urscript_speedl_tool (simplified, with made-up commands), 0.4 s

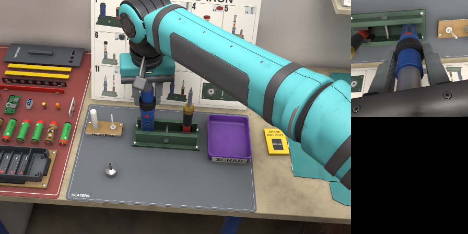R -30 672 608, 0 100 0, -99 0 -11, 36. Camera 814, 4 77 64, 100 -5 0

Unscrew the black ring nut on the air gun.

speedl(in_tool([0.000, 0.000, 0.000, 0.01, -0.01, -2.06]), a=5)
rq_move(193)
